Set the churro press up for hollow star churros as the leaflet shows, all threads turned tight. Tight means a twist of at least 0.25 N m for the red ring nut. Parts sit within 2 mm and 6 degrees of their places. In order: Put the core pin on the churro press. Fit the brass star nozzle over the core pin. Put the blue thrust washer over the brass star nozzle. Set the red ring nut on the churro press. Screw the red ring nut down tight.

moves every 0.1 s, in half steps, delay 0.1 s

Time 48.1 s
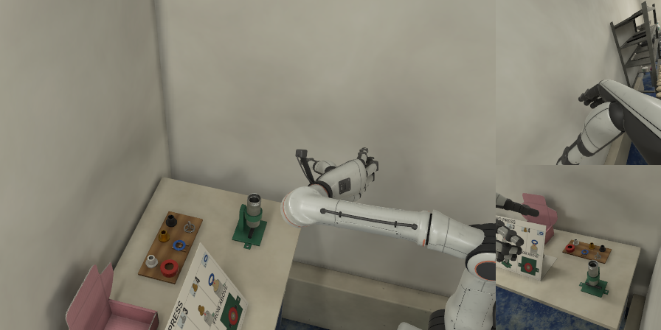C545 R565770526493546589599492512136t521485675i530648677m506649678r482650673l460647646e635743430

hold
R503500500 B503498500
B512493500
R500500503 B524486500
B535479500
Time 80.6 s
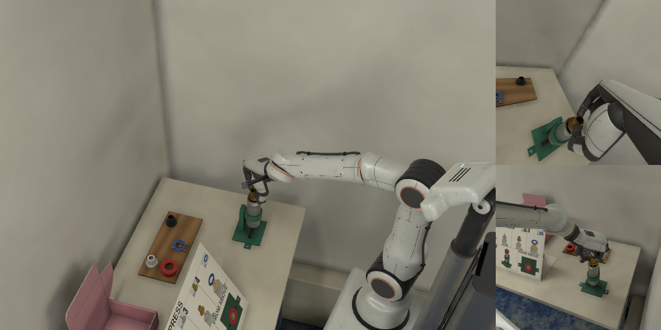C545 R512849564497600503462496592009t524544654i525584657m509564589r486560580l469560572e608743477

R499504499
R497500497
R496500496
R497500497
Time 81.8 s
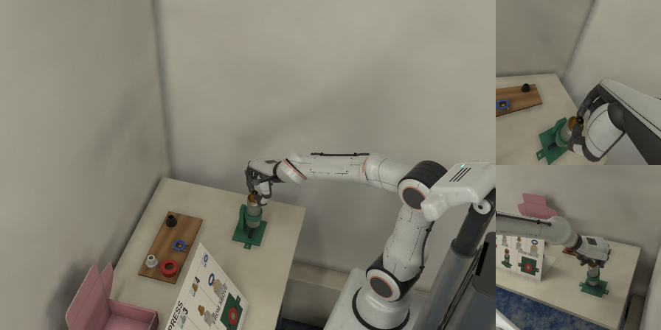C545 R512852564481598496462496592009t524543654i525584657m509564589r486560580l469560572e610743476

hold
Rt501504499i500497499
Rt499500500i500499500
Rt500499500i500501500
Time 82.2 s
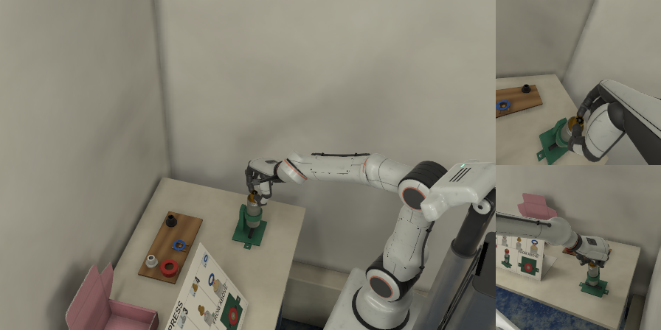C545 R512852564481598496462496592009t524543654i525584657m509564589r486560580l469560572e610743476

Rt500498500i500501500
Rt501498499i500502499
Rt500497499i499503499
Rt500492500i499511499m500499506r500500504l501497503
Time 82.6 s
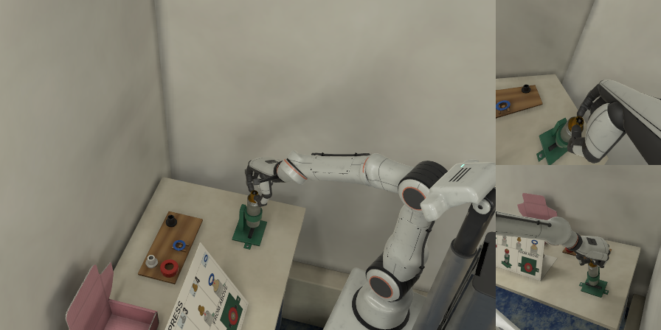C545 R512851564481598497462496592013t524541655i525585657m509564589r486560580l469560572e610743476

Rt498488505i498515500m500499508r500498505l500498504
Rt499492503m500499508r500496506l501497508
Rt499498499m499500508r500498508l501499505
Rm499499508r500500506
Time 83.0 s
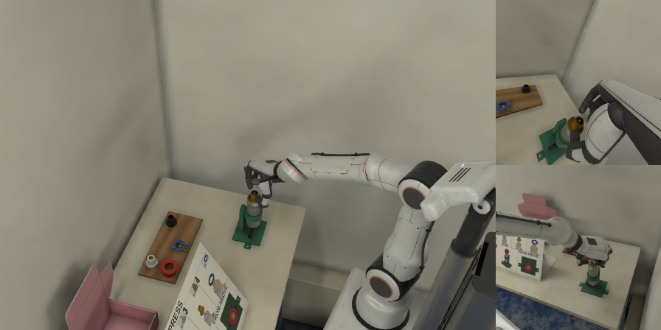C545 R512851564481598497462496592030t523530658i523600657m509563597r486558585l469557577e610743476

Rt500501498r500501505l500500502
Rr500500503l500500502
Rm500500501r500500503l500500502
R503490500l501500502
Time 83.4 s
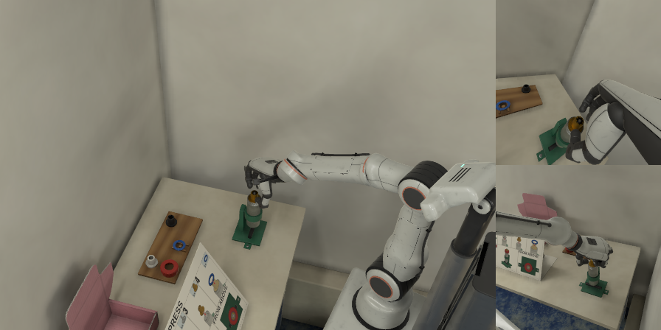C545 R512851564481598497462496592029t523532655i523601657m508562604r486557592l469556581e610743476

R506474500m500500501l501500502
R503458500
R497450497l501499501
R472466491500496497500
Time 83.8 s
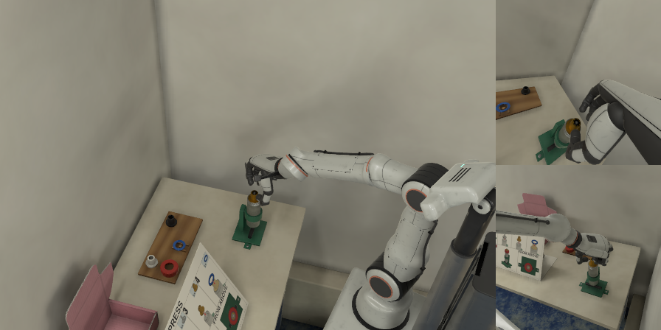C545 R513846564481598497462496593029t523531655i523601657m508562605r486558594l470556584e612743474

R438496482l500499501
R414528475497496497500
R408544472499496499500
R410550473500496500500
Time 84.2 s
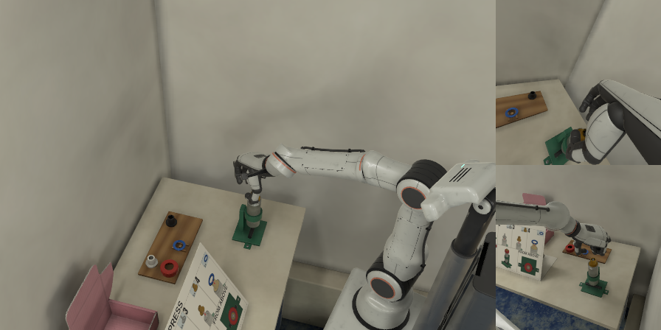C545 R501845560483598495460497592029t523531655i523601657m508562605r486557594l470555584e607743478

R413554473499496501500
R417560475497496503500
R420564475
R423566475499498504500
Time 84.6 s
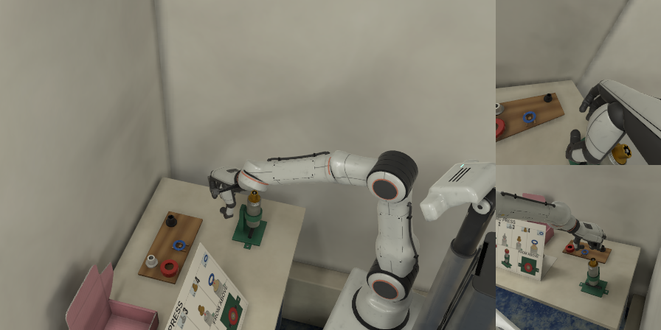C545 R481857555484599494458499591029t523531655i523601657m508562605r486557594l469555585e590746487

R424568476499496504500
R430568479499496504500
R439562481497496506500
R451550484
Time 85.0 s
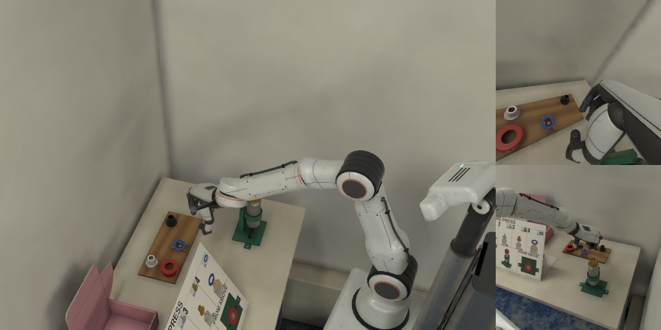C545 R465872549484598492456500590029t523531655i523601657m508562605r486557594l469555585e573752492

R465534490
R480518494
R494506497500500503500
hold
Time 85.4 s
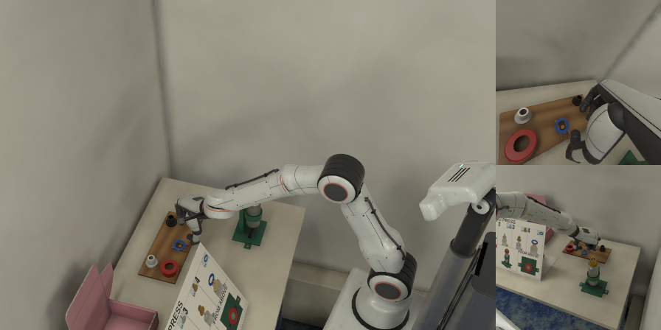C545 R456881546483598491455500589029t523531655i523601657m508562605r486557594l469555585e565757494

hold
hold
hold
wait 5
R494508494
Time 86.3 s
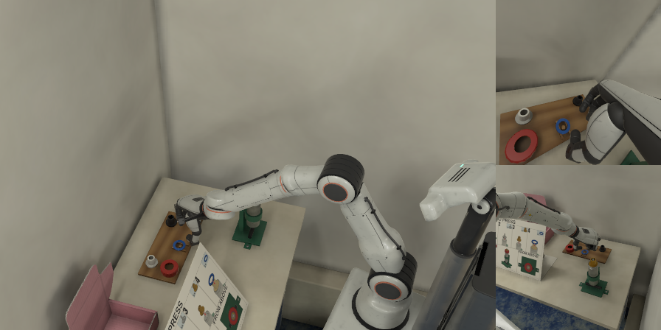C545 R456881546482598491455500589029t523531655i523601657m508562605r486557594l469555585e565757494

R486520489499498501500
R480532486
R482538487
R487540490
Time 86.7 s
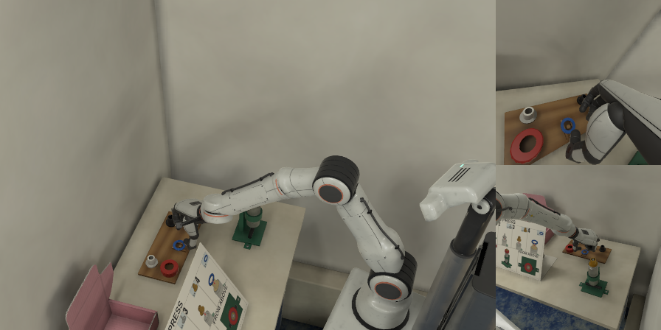C545 R453886544482598490454500589029t523531655i523601657m508562605r486557594l469555585e561759495

R496536496
R500526500
R503518500
R503508500
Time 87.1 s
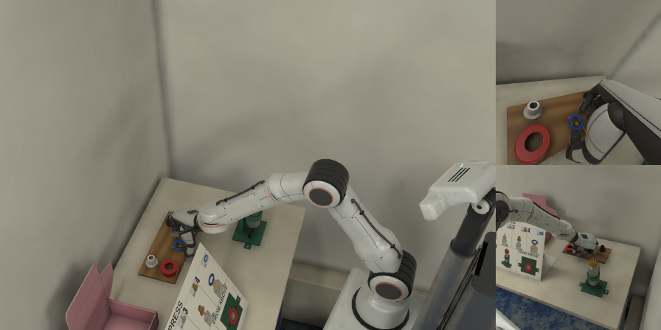C545 R451894543482598490454500589029t523531655i523601657m508562605r486557594l469555585e556763496

hold
hold
Rt501503500i501497500
Rt501505500i501495500
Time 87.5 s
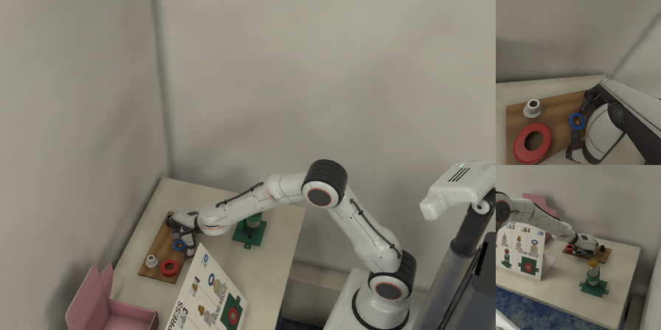C545 R451895543481598490454500589029t523531655i523601657m508562605r486557594l469555585e556764496

Rt501507500
Rt501506500i500495500
Ri500495500
Rt500502500i500495500
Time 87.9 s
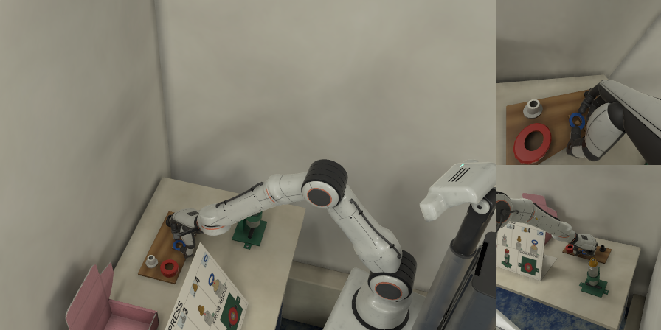C545 R451895543481598490454500589019t524539655i524596657m508562605r486557594l469555585e556764496

Rt499498499i500499499
Rt500500498i501497498m500500498r500500498l501501498
Rt500502498i501497498m501500495r500500496l501501496
R501492499t501504499i501495499r500500496
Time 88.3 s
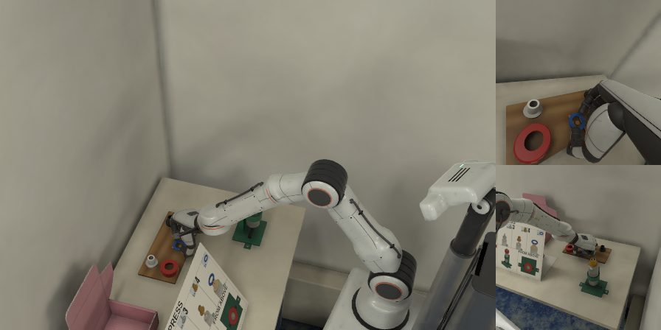C545 R451895543481598490454500589019t524537654i524594656m508562604r486558593l470556584e556764496

R500484500m500500495r500500496l501501496
R501476501m500500495r500500496l501501497
R503472500r500500496l501501497
R503466500t500504499m500500496r500501496l500501497
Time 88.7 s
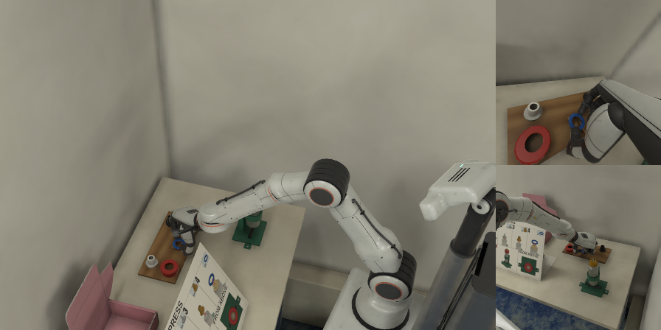C545 R451892543481598490454500589019t524537654i525593657m509562597r486558587l470557579e557763496

R503466500m500500496r500501496l500501497
R503478500
Rm500501497r499501497l500501498
hold
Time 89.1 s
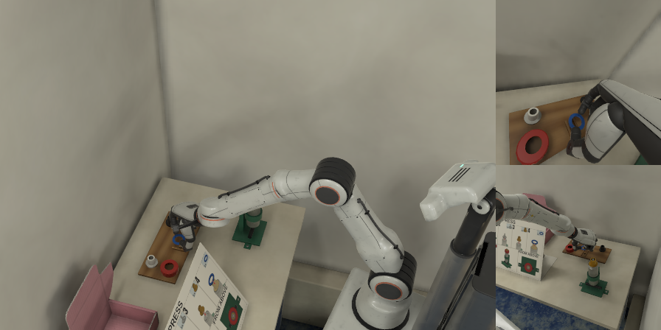C545 R451886543481598490454500589019t524537654i525593657m509562593r486558583l470558575e560760495

hold
R513488504m500501500r500502499
R528474509
R547460513
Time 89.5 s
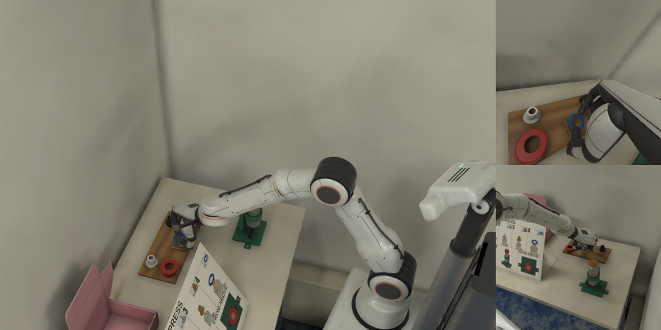C545 R453885544481598490454500589020t524537654i525593657m509563592r486560582l469559574e561760495

R559450518
R566440522
R572434522
R573430524
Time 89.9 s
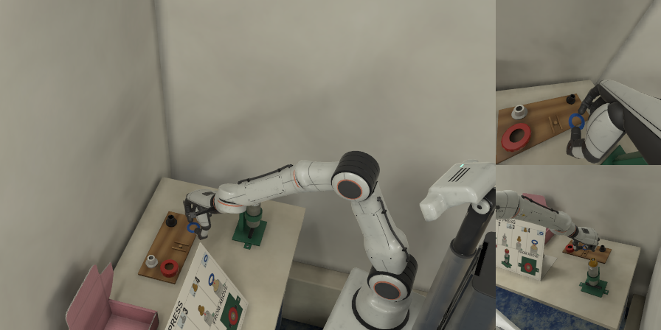C545 R465873548481598490454500589020t524537654i525593657m509563592r486560581l469559574e573752493

R573430524
R572432522499500499500
R575430522
R578432522
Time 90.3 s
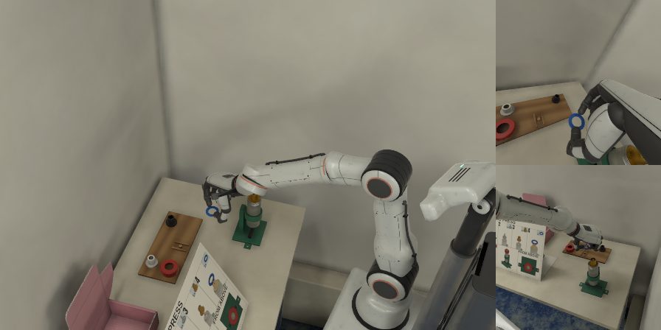C545 R481858553480598490454499589020t524537655i525593657m509563592r486560581l469559574e590746488

R579438524497500500500
R585448527
R589458528
R585476527500498500500
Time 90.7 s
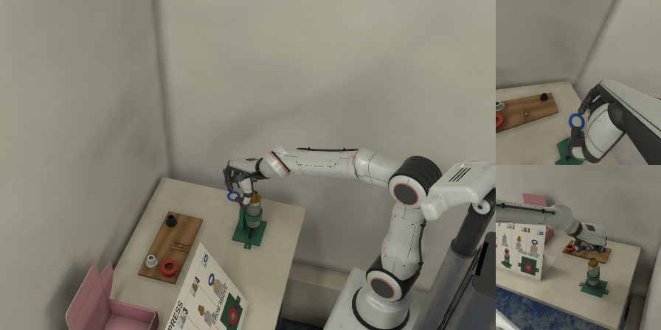C545 R499845559479597489454500589020t524537654i525593657m509563592r486560581l469559574e605743480

R572494522
R555506516499500499500
R537508512
R520506506
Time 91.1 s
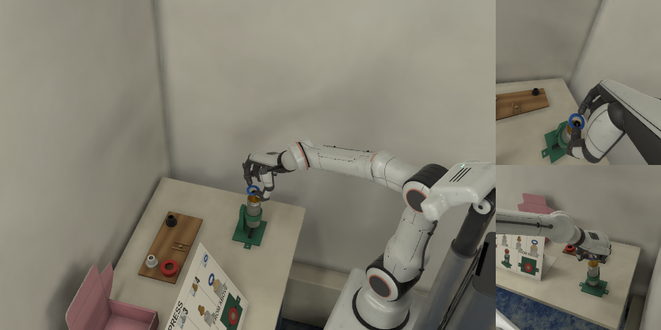C545 R513844563479597489453500588020t524537654i525593657m509563592r486560581l469559574e612743474

hold
R501500501
hold
hold
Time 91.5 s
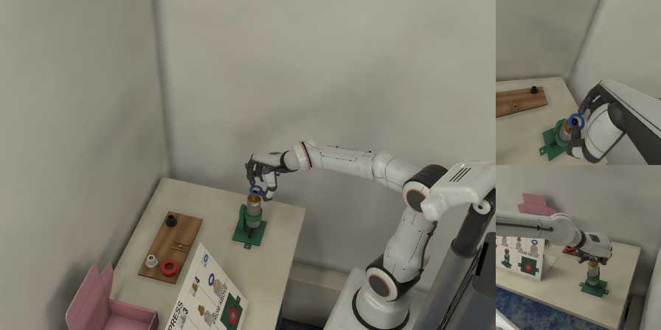C545 R514845564479597489453500588020t524537654i525593657m509563592r486560581l469559574e612743473

hold
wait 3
R497506500
R493512498501502501500
R494516500
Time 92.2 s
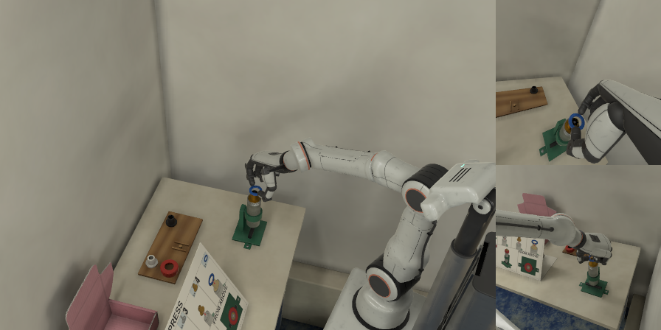C545 R514846564479597489454500589020t524537654i525593657m509563592r486560581l469559574e612743474

R499516499
R500516500
R501518499
R503518500
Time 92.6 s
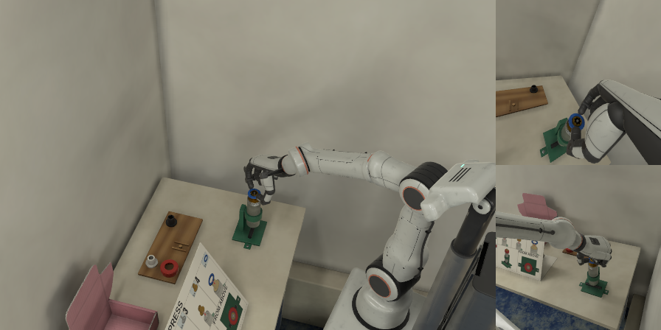C545 R513849564479597490454500589020t524537654i525593657m509563592r486560581l469559574e610743475

R501516501
R500514500
R501510499
R501504499
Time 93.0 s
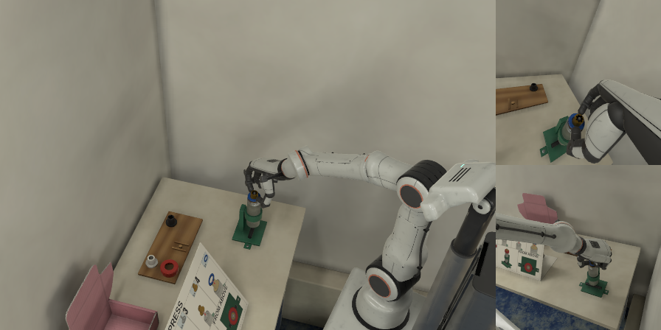C545 R513853564479597490454499589020t524537654i525593657m509563592r486560581l469559574e609743477

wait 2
Rt500502499i500498499
Rt500501500i500499500
Rt500499500i500501500
Rt500498500i500502500
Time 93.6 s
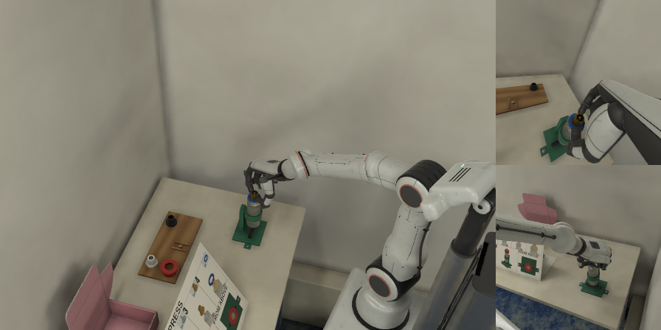C545 R513853564479597490454499589020t524537655i524593657m509563592r486560581l469559574e609743477

Rt500497500i500503500
Rt499494501i499507500m500499505r500499502l500499502
Rt500496500m500499508
Rt500498500m500499510r500496506l501496505
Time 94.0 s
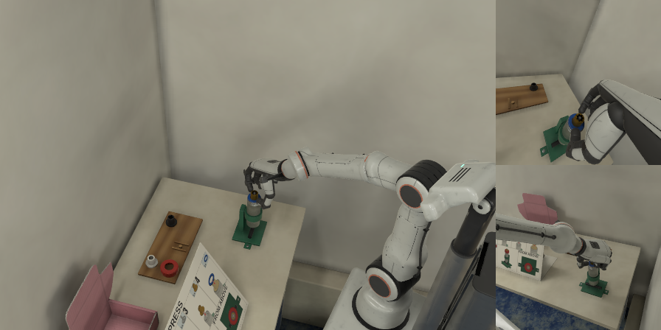C545 R513853564479597490454499589026t523533655i524598657m509563594r486560583l469558575e609743477

Rm500500508r500498509l501499504
Rm500500505r500499508
R501494499m500500503l501500502
R501484499r500500503l500500502
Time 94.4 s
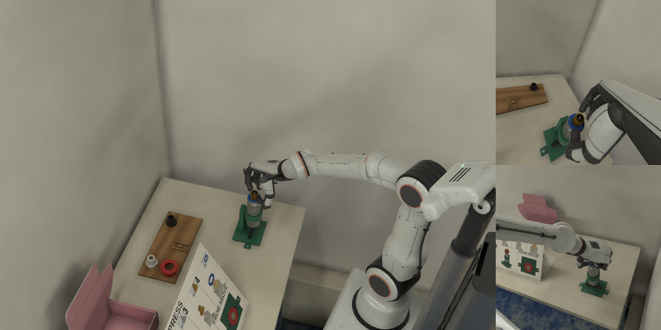C545 R513853564479597490454499589028t523532655i524601657m509562604r486557591l469557580e609743477

R500470500l500500502
R501458501l500500503
R501452501
R500452500
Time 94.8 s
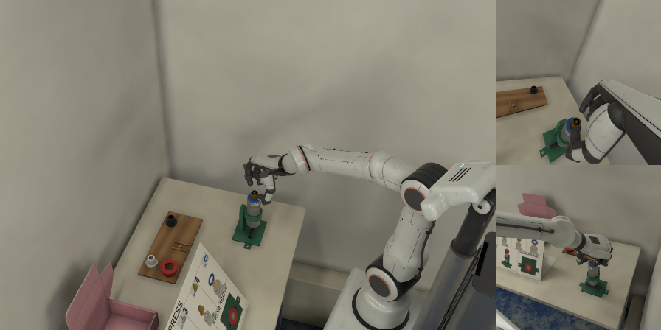C545 R513846564478597490454499589028t524532655i524601657m509562605r486557594l469556583e611743474

R501466499l501499501
R500484500
R500498500
hold
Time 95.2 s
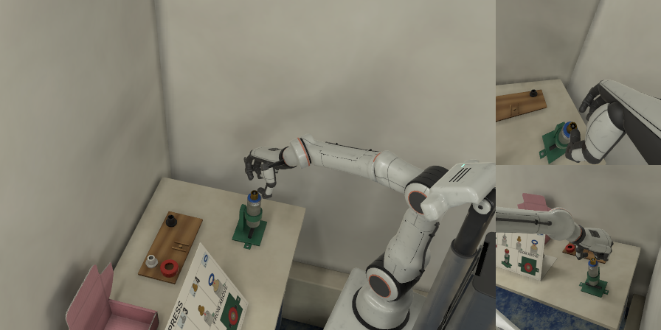C545 R513840564479597490454499589028t524532655i524601657m509562605r486557594l470555584e613743472

hold
Rt500500501i500502502m500500501
Rt500493511i500512513m499501517
Rt501476521i502529521m498513545
Rt502461520i505540517m498553566
Rt498461509i509532506m501582553
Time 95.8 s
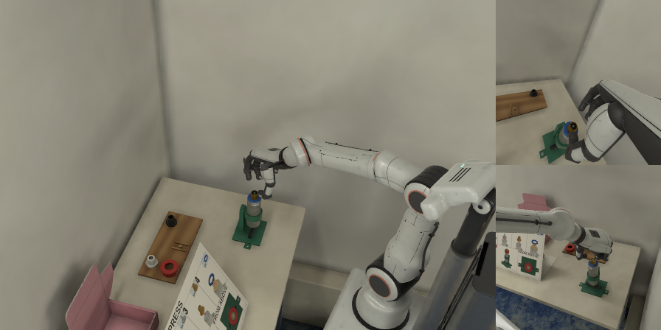C545 R513840564479597490454499589044t524523667i523615671m508563625r486557594l470555584e613743472

Ri506513500m501572526
Ri505506499m502535503
Rt499497499m501512499
hold
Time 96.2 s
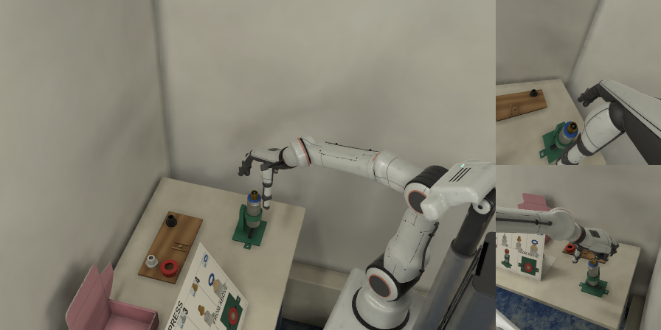C545 R513840564479597490454499589136t522485676i532646678m508645678r486557594l470555584e613743472

hold
R492502497497494503500t499507501i501494501m500496500
R482504493496488507500t499513501i500489501m500489500
R472508491493482510500t500515501i500486501m500487500
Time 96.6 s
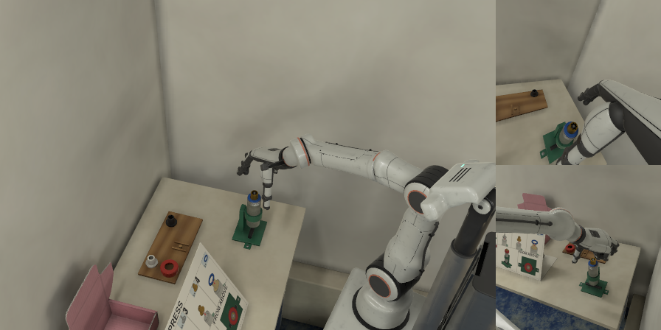C545 R512841563478597488453500588136t522486676i533647677m509648678r486557594l470555584e612743473

R466508491493478513500t500513500i500488500m500487500
R458510488490472515500t500512500i500489500m500488500
R454512484487470515500t500513500i500489500m500488500
R451514484487468515500t500514500i500488500m500488500
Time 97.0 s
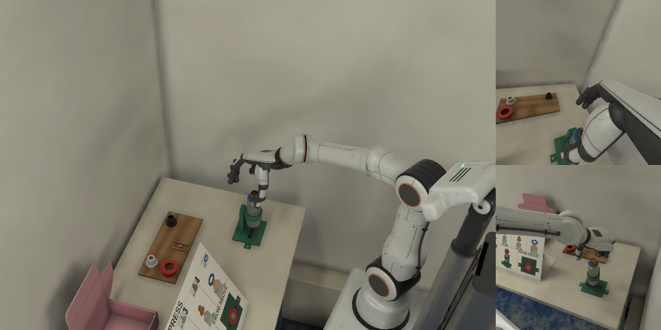C545 R504843560473594478438500578105t521504677i533630678m509631678r486557594l470555584e607743479

R448516481489466514500t500512500i500489500m500488500
R447518480490466513500t500501500i500499500m500499500
R444520477489466511500t501512499i500494499m500494499r500500498l500501498
R445522475490466507500t500501500i500496500m500496500r499500500l500500501
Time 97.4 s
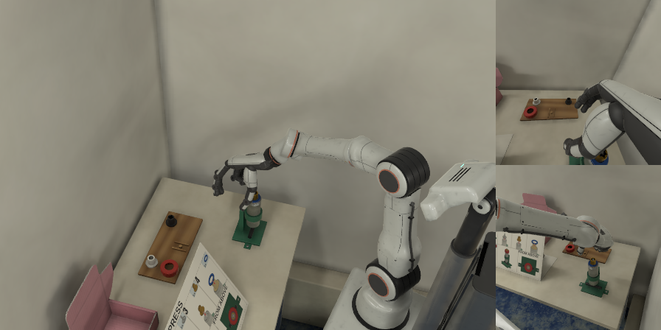C545 R493847555473589464420500560079t521518677i533618678m509618678r486557594l470555584e598745490

R445524472491466506500t500502500m500495500r500500501l500500501
R444524471496464504500t500504500i500497500m500498500r500500501l500500501
R442526470497464503500t500499500i500499500m500499500
R444528468501464501500
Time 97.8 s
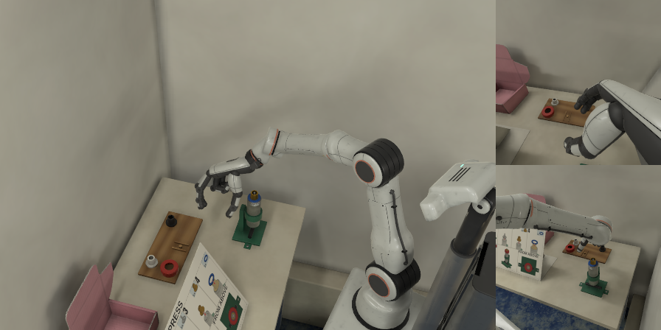C545 R481852549482586453407500536071t522521676i533614678m509614677r486557594l470555585e586750503

R445530467503464500500
R445528467506466500500
R447528465511466500500
R450526465516468502500
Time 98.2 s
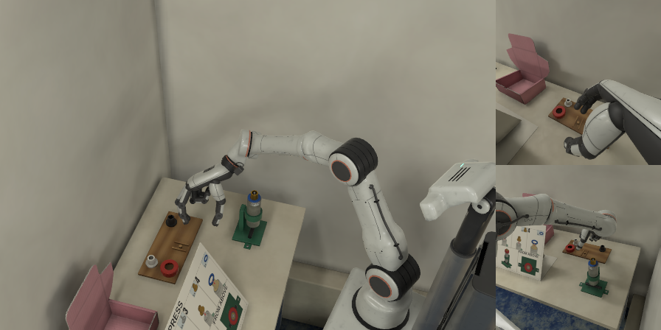C545 R469859542496588452400501508072t521520676i533613678m509613677r486557594l469556584e573759511

R451526467517468503500
R454524467517470503500
R455524468518470504500
R458524468521472507500
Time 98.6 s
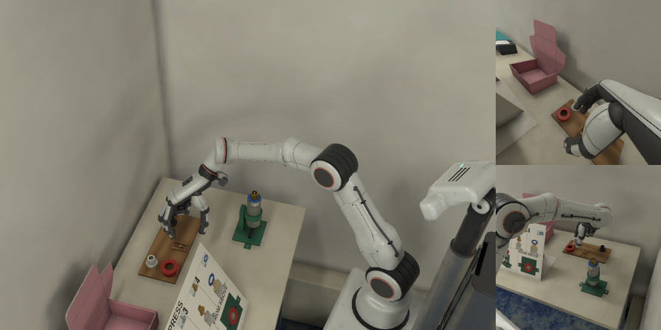C545 R458865535507593464401501483072t521520676i533613678m509613677r486557594l469556584e562765512

R462522470523474509500
R465520470524474510500
R465518473524474513500
R471518476522476512500
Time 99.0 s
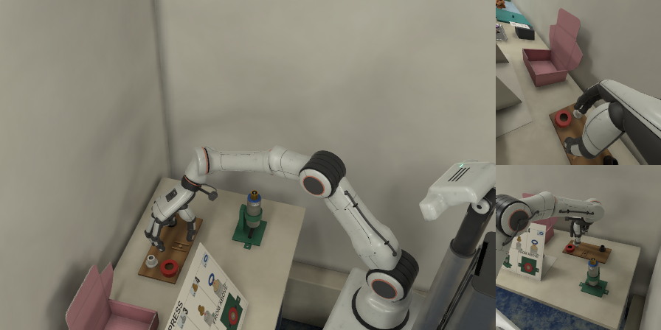C545 R449871529508598482407500462072t521520676i533613678m509613677r486557594l469556584e555769509

R476516478520480512500
R483510486515486510500
R489506491510492507500
R494502494504496504500
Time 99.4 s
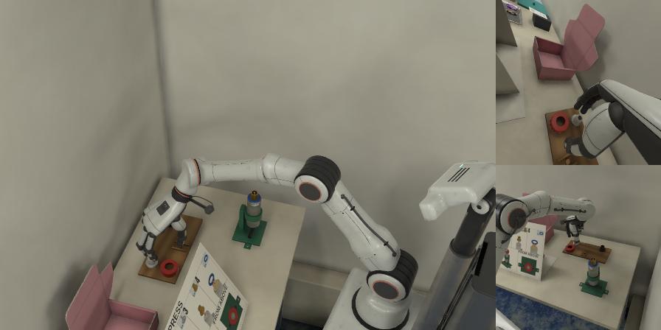C545 R443875525502600498415500448072t521520676i533613678m509613677r486557594l469556584e553770506

R500500497
hold
hold
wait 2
R504496501
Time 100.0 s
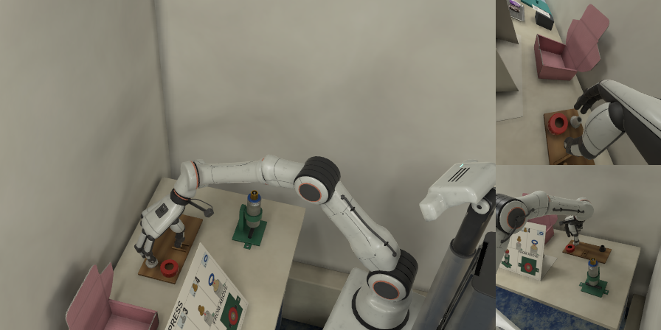C545 R442876525500600500415500447072t521520676i533613678m509613677r486557594l469556584e552770505

hold
hold
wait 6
R507510490
R514522480
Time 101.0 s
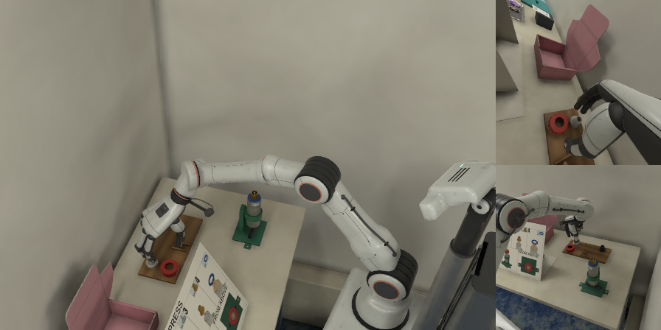C545 R442876525500600500415500447072t521520676i533613678m509613677r486557594l469556584e553770505

R519532473501498501500
R520536475
R513540482
R506536492
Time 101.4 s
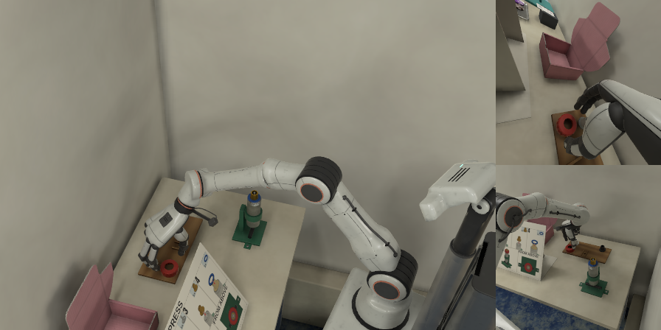C545 R445883520500600501416500446072t521520676i533613678m509613677r486557594l469556584e553768503

R504530499
R503522500
R501510501
hold
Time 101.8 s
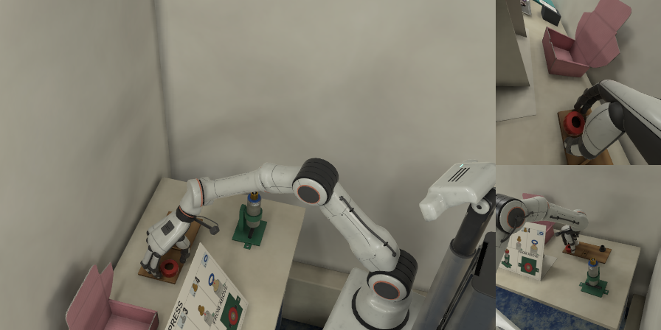C545 R446890519500600500416500446072t521520676i533613678m509613677r486557594l469556584e551770504

hold
Rt500503500i500497500m500498500
Rt500505500i500495500m500496500
Rm500496500
Rt500504500i500495500m500496500
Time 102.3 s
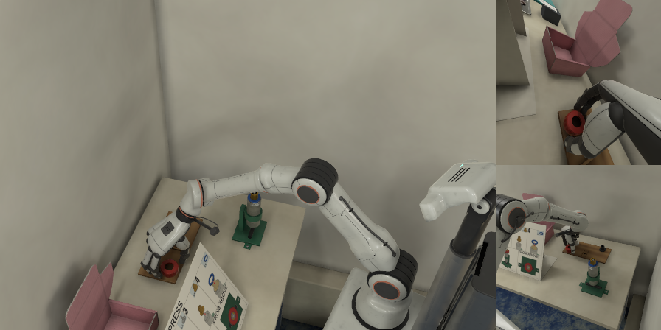C545 R445890519500600500416500446065t522523676i533610678m509611677r486557594l469556584e551771504

Rt500503500i500495500m500496500
Rt500503500i500495500m500496500
Rt500503500i500495500m500496500
Rt500504500i500495500m500496500
